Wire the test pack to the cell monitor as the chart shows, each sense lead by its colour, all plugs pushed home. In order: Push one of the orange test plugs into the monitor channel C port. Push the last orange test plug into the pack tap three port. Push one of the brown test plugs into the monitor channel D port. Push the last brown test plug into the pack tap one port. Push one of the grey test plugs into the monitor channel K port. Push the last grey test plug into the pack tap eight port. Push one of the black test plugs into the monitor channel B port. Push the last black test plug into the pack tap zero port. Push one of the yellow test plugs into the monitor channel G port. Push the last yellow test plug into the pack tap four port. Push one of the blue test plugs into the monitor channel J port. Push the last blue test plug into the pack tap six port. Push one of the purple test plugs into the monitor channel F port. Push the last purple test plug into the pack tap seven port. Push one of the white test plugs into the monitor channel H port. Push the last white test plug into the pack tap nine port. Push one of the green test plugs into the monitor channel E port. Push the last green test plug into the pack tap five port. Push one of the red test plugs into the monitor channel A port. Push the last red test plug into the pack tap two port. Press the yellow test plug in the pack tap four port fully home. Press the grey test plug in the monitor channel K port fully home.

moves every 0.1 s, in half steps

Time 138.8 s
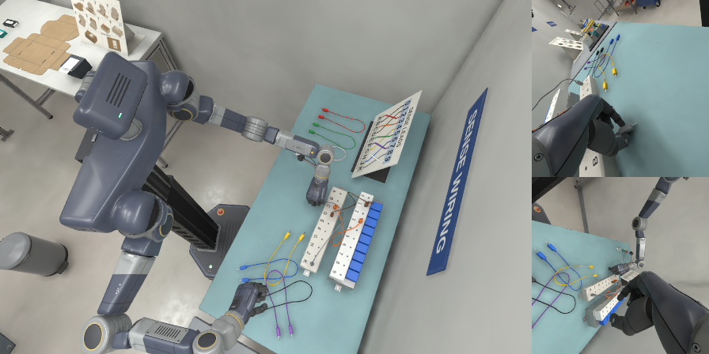C564 R473726258557582504494500600014t515526624i515568625m506543574r490540566l478539559e375697237 L521798361512599494549500587005t515469624i516441626m506456574r490460566l478461559e462737417

Lt500497500i500505500
Lt500498500i500504499
Lt501489497i502511495m500500498r500500498l501500499
Lt502481493i504519491m500500497r500500497l501499497
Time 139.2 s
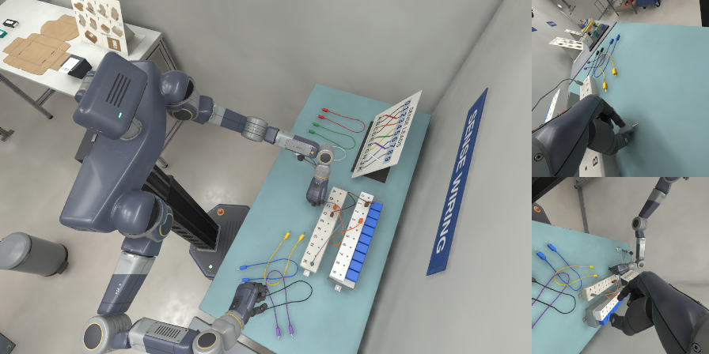C564 R473726258557582504494500600014t515526624i515568625m506543574r490540566l478539559e375697237 L521798361512599494549500587003t515468624i516444625m506456573r490460566l479461559e462737417

Lt502478492i504520491m500500497
Lt502478492i502520491m500500497r500500497l501500497
Li501521491m500500497r500500497l500500498
Lt504479492m500500497l500500498
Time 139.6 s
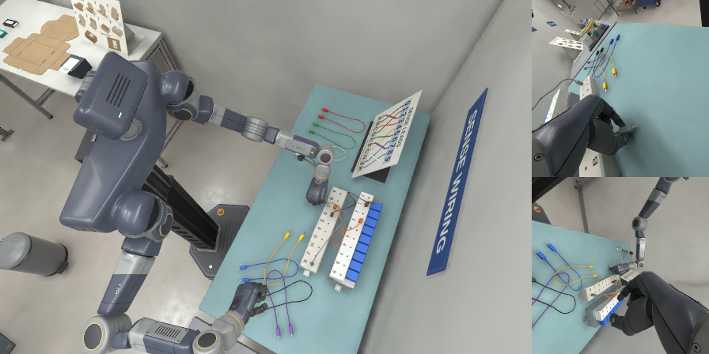C564 R473726258557582504494500600014t515526624i515568625m506543574r490540566l478539559e375697237 L521798361512599494549500587001t514466624i516444625m506456570r491460562l479460555e462737417

Lm500500497r500500497l500500498
hold
L497496501t505480492m500500497r499500497l500499498
L497476503497502497500e495506502
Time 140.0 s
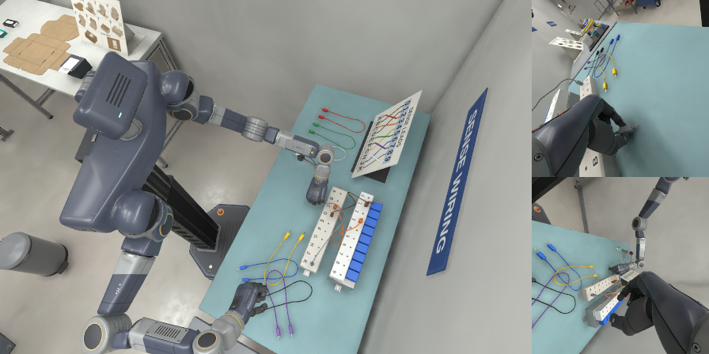C564 R473726258557582504494500600014t515526624i515568625m506543574r490540566l478539559e375697237 L521798361512599494549500587001t514466623i517444626m506456566r490460559l479460553e462737417

L498450504492504494500m500500497r500499498e490510509
L503424497484504487500e489508517
L507410488478506480500m500499498r500499499l500499499e491506518
L515406480474508479500e499498508
